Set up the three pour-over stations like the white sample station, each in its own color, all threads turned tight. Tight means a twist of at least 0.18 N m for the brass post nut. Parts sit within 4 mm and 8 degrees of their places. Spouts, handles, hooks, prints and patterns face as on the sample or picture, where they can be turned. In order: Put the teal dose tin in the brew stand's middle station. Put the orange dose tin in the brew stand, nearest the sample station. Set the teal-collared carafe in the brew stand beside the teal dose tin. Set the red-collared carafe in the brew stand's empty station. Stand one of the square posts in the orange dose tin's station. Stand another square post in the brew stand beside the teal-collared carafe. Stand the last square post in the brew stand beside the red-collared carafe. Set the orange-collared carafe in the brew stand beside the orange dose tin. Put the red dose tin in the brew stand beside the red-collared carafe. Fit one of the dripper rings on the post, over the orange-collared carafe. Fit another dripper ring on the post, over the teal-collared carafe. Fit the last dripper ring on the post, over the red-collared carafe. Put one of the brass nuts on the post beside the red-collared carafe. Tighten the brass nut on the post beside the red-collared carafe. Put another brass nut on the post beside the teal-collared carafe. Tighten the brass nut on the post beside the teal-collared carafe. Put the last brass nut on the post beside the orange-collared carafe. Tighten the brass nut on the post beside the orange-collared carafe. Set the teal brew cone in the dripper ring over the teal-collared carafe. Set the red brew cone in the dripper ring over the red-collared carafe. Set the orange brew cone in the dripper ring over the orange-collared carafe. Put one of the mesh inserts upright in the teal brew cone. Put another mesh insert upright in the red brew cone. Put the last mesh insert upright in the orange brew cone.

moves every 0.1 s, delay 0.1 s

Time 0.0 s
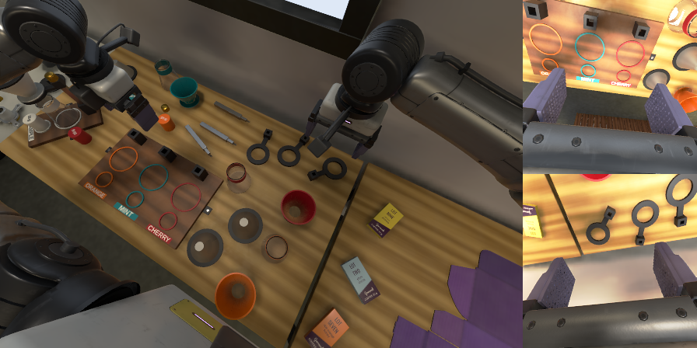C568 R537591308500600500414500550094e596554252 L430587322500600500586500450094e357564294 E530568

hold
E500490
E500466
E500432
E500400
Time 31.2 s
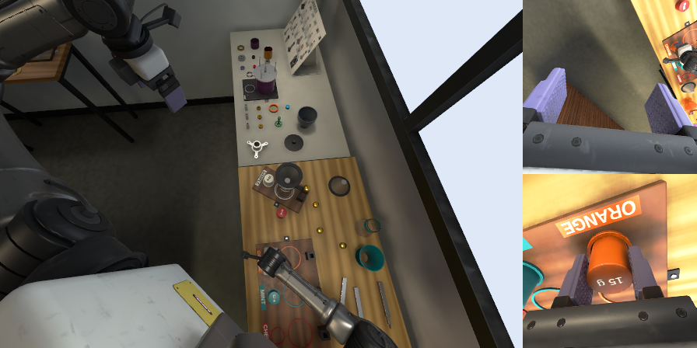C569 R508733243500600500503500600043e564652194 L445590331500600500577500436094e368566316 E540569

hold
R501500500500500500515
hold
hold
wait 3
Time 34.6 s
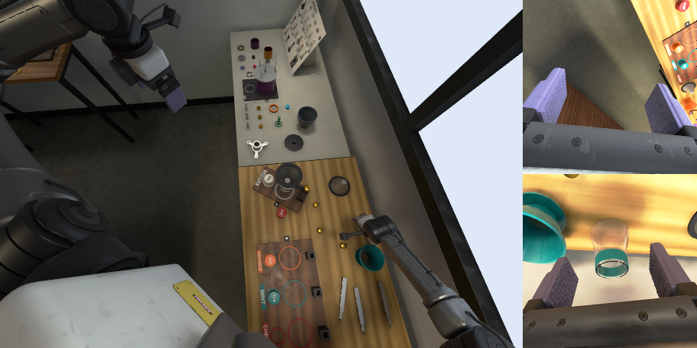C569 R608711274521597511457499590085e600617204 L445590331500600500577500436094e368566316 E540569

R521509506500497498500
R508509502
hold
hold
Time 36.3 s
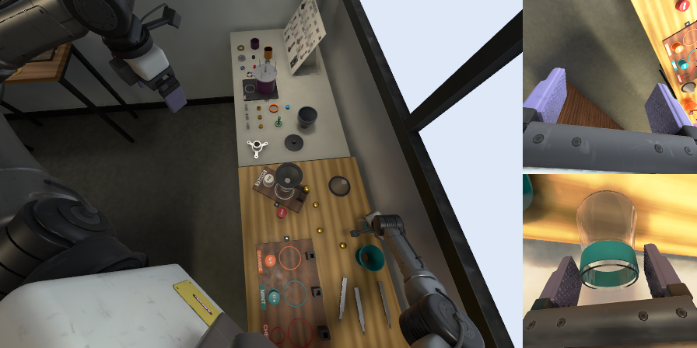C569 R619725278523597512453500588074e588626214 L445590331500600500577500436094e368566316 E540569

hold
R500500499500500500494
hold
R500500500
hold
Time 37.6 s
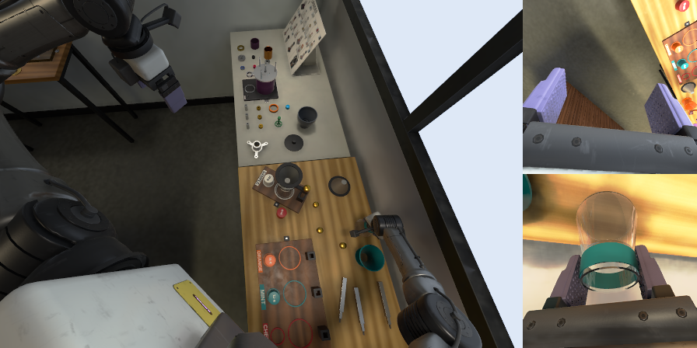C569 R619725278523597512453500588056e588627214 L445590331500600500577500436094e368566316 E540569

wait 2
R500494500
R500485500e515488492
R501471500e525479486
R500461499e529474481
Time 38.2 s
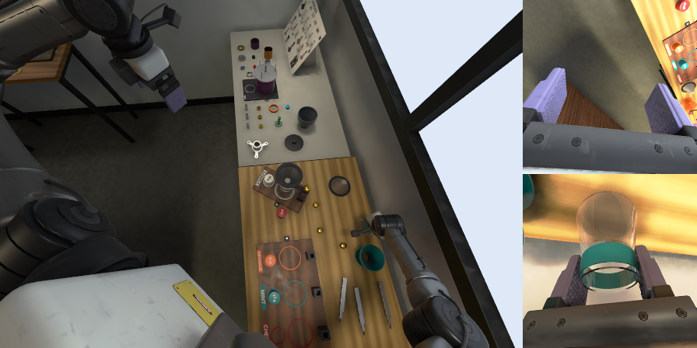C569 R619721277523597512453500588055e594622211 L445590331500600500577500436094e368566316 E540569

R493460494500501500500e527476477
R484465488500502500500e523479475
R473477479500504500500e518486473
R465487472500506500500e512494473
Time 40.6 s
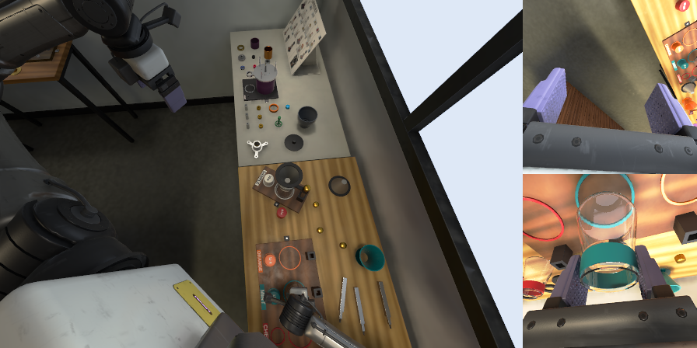C569 R535713211526597500502500600055e587639170 L445590331500600500577500436094e368566316 E540569

R500510500
hold
hold
hold
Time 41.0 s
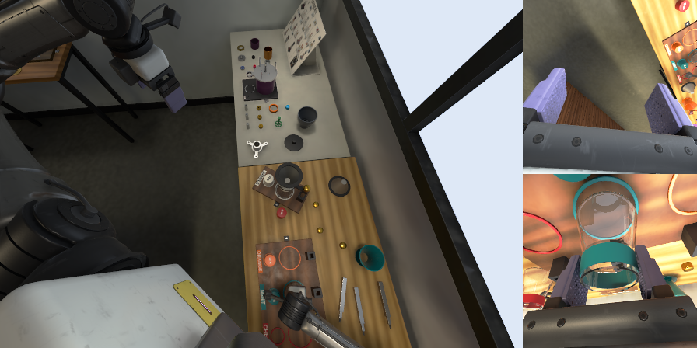C569 R535717211526597499503500600055e586640170 L445590331500600500577500436094e368566316 E540569

R501502500
R501504500500500501500
R500507499
R500509499
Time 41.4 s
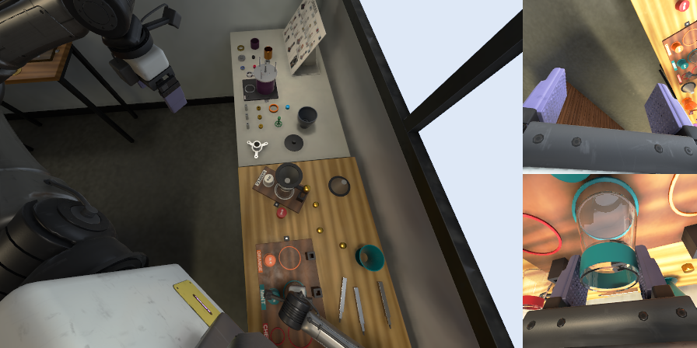C569 R535719211525597499503500600055e585640170 L445590331500600500577500436094e368566316 E540569

R499509500
R500507501
R500504500
hold
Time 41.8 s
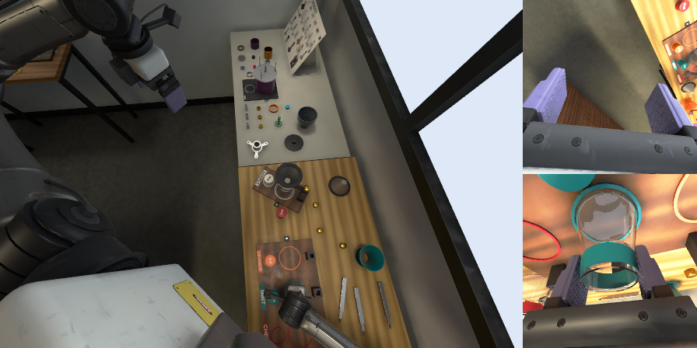C569 R535722211525597499503500600055e584641170 L445590331500600500577500436094e368566316 E540569

hold
R500501500500500500516
hold
hold
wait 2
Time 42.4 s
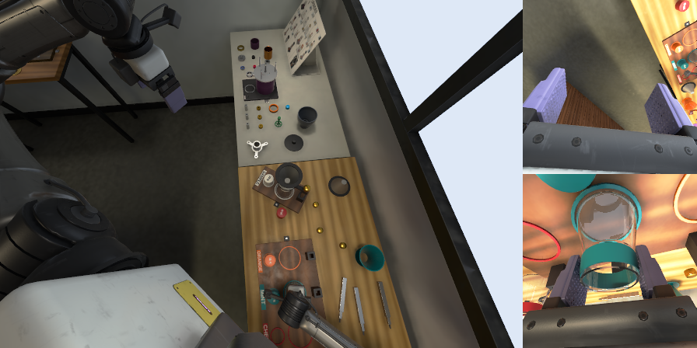C569 R535722211525597499503500600066e584641170 L445590331500600500577500436094e368566316 E540569

hold
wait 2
E493500
E472500
E440500
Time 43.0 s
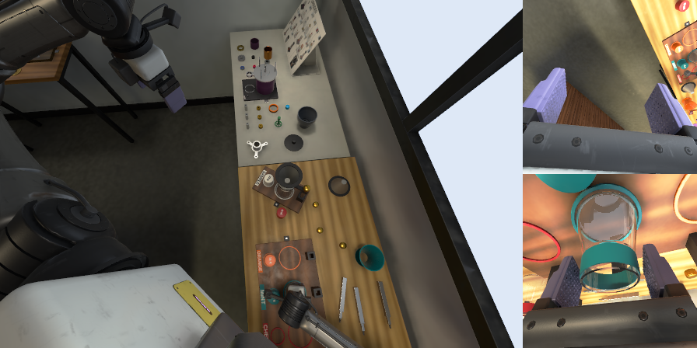C569 R535722211525597499503500600071e584641170 L445590331500600500577500436094e368566316 E539569

E406500
E379500
E362500
E359500
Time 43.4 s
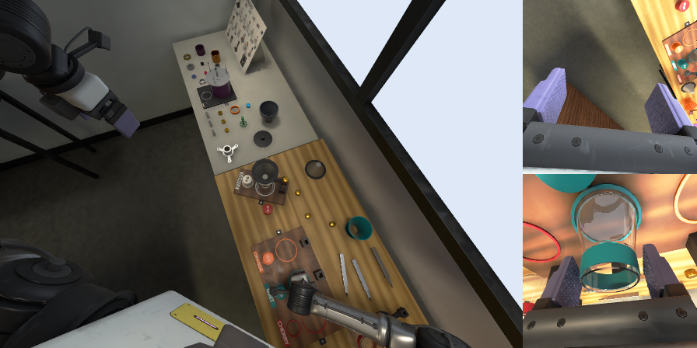C569 R541720220525597506477500597071e599639193 L423588312500600500591500458094e353565278 E520569

E370500
E393500
E427500
hold
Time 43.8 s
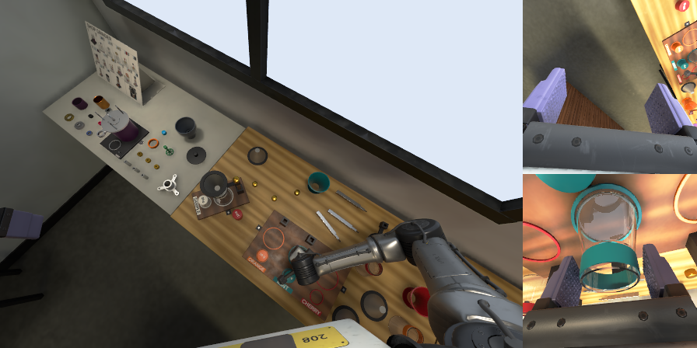C569 R539720247517597518428500569071e602639256 L390588261500600500599500514094e349564193 E485569

hold
hold
hold
hold
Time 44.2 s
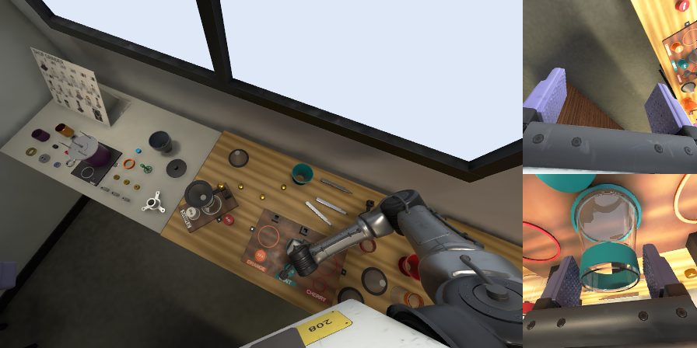C569 R537717253513597522415500553071e597636274 L388585236500600500594500534094e361561162 E480569

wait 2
R500493500e500498505
R500484500e502495507
R500472501500501500500e507492507
R503465500499502500514e512489507
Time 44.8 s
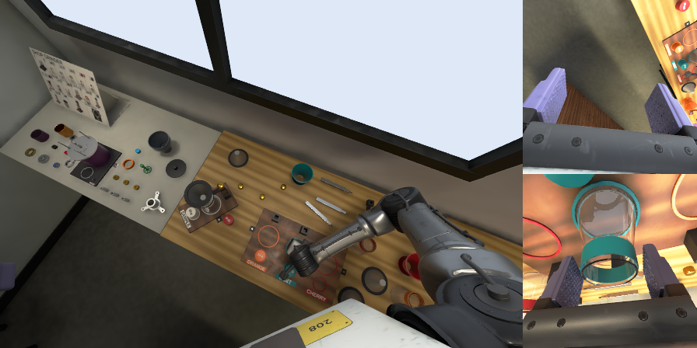C569 R537712253513597522415500553071e598634277 L388585236500600500594500534094e362561161 E480569

R515470500497503501500e523483505
R530481500496504503500e535477501
R544493500496505503500e544472496
R551501501496505503500e546469493
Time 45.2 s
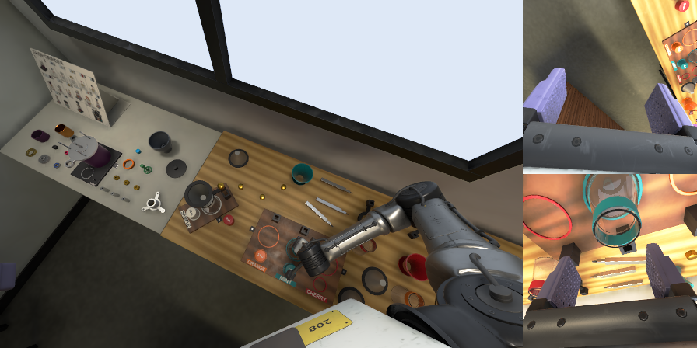C569 R545701253511598517418500557085e612625277 L388585236500600500594500534094e362561161 E480569

R553503501496505503500e545465491
R553503501496506504500e542463489
R553503501496506504500e538462488
R553504501496505503500e534463487
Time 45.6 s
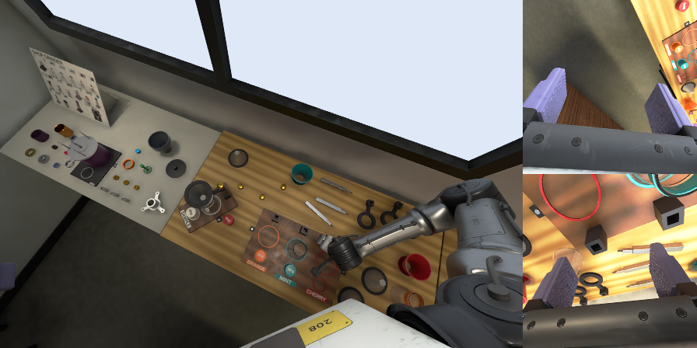C569 R565702253508599511422499563085e626613274 L388585235500600500594500534094e362561161 E480569

R553504501496505503500e529464487
R553504501496505503500e525465488
R553503501496505503500
R550504501496505503500
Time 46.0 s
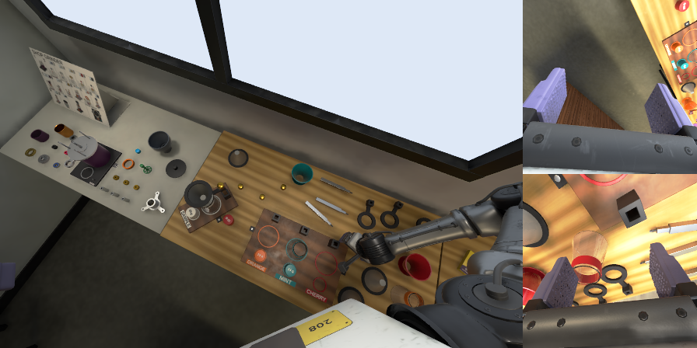C569 R591704254503600504428500570085e641594267 L388585235500600500594500534094e362561161 E480569

R537509501497504503500
R522514501499503502500
R508511500
R502504500
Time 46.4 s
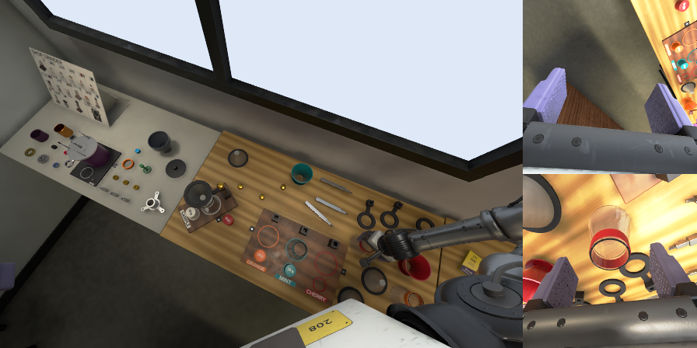C569 R605708254500600500432499573085e643591265 L387585235500600500594500534094e362561161 E480569

hold
hold
R501504501499500500494
R502509503
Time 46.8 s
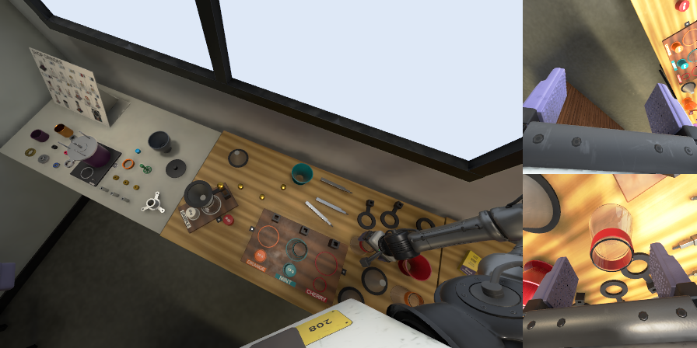C569 R605708254500600501432499573085e643591265 L388585235500600500594500534094e362561161 E480569

R503514505
R503518504500500499494
R502519502500500500494
R501517501
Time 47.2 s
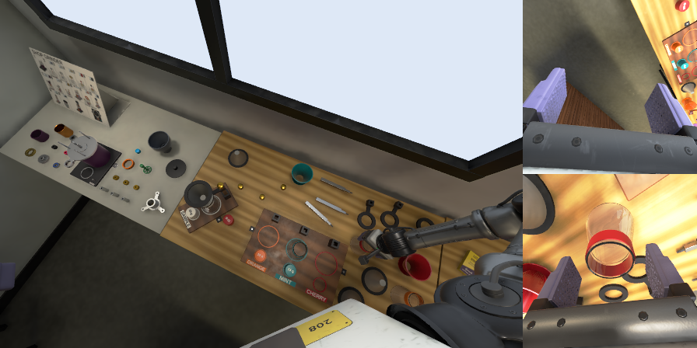C569 R606715256500600500432500573074e641596266 L388585235500600500594500534094e362561161 E480569

R501513500
R500509500
R500505500
hold
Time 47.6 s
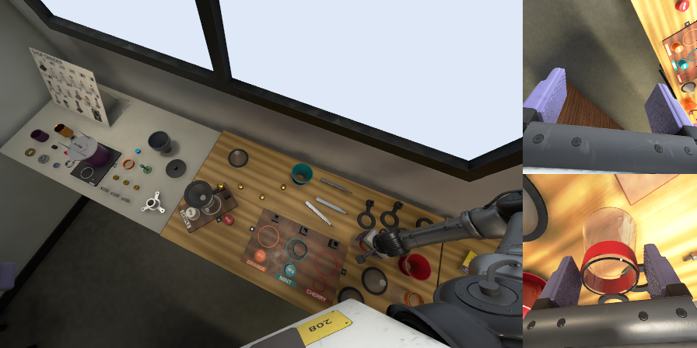C569 R606720256500600500432500573073e639600266 L388585235500600500594500534094e362561161 E480569

hold
R499499500500500500494
hold
R500500500
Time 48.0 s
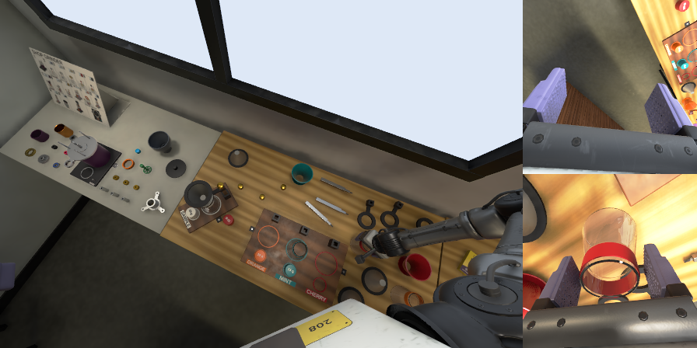C569 R606720256500600500432500573073e639600266 L388585235500600500594500534094e362561161 E480569

hold
hold
R500500500500500500494
hold
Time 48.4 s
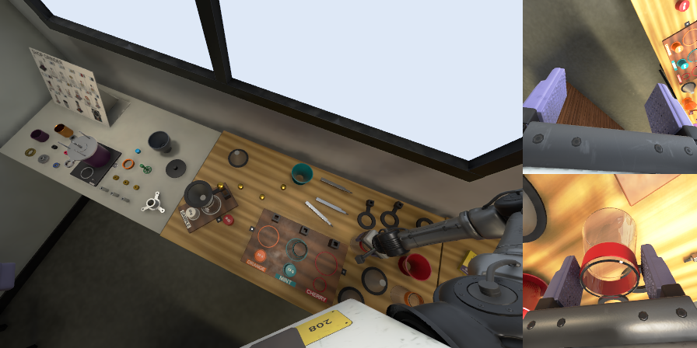C569 R606720256500600500432500573063e639600266 L388585235500600500594500534094e362561161 E480569

R500500500500500500494
hold
R500500500500500500494
hold
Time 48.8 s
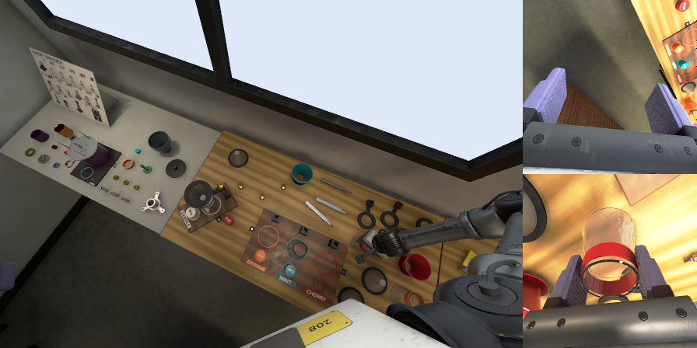C569 R607720256500600500432500573055e639600266 L388585235500600500594500534094e362561161 E480569

R500500500500500500494
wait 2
R497487499
R492474497500499500500
R481472491500496500500
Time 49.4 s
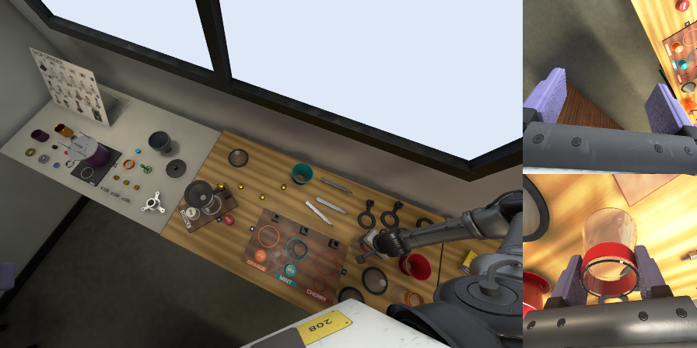C569 R605717255500600500432500573054e640599266 L388585235500600500594500534094e362561161 E480569

R467476485500495500500
R459478481500494500500
R458479481500494500500e493510505
R459479481500494500500e490514506
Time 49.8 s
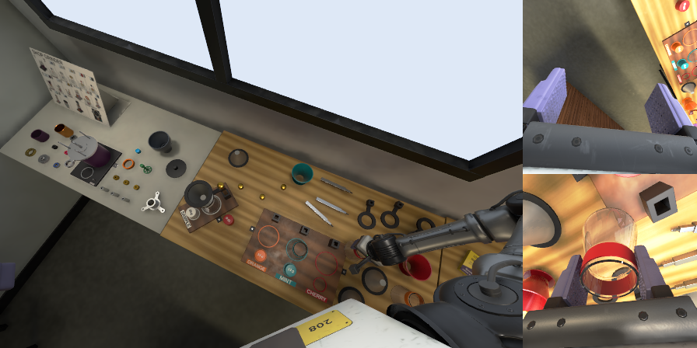C569 R592706249500600500426500568054e641596266 L388585235500600500594500534094e362561161 E480569

R459479482500494500500e489517505
R461481482500494500500e487520505
R463485483500494500500
R469498486500494501500
